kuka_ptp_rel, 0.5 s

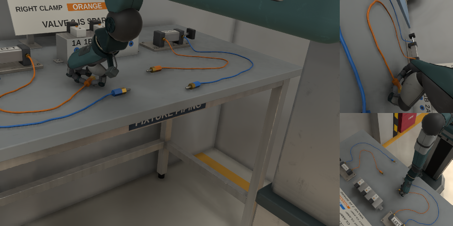R joints -4 73 111 -50 -43, 549 24 -1, 29 -39 -87, 80 60 0, 5, tips 18 32 106, 18 61 107, 6 44 68. Torso joints 818. Camera -226 462 358, 66 -62 -43, -65 -76 9

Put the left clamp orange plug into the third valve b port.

PTP_REL {A1 0.77, A2 -6.12, A3 3.71, A4 3.43, A5 -2.77}
GRIP(0.0)
SET_thumb({thumb_x 0.0, thumb_y 11.4, thumb_z -4.9})
SET_index({index_x 1.7, index_y -11.0, index_z -5.6})
SET_middle({middle_x 0.0, middle_y 0.4, middle_z -4.0})
